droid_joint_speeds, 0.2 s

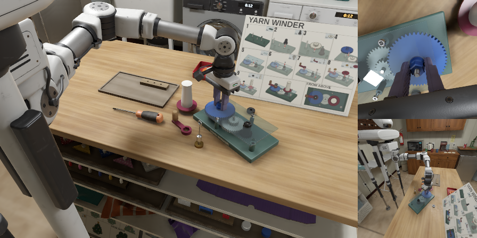R joints -15 94 98 95 86 81 134, 695 -288 893, -1 -2 -100, 55 84 -2, 25. Torso joints 666. Base. Camera -60 -451 1470, 71 29 -64, 37 -93 -1

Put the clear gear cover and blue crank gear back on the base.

[0.00, 0.00, 0.00, 0.00, 0.00, 0.00, -0.06, 0.86, 0.000, 0.000, 0.000, 0.00]
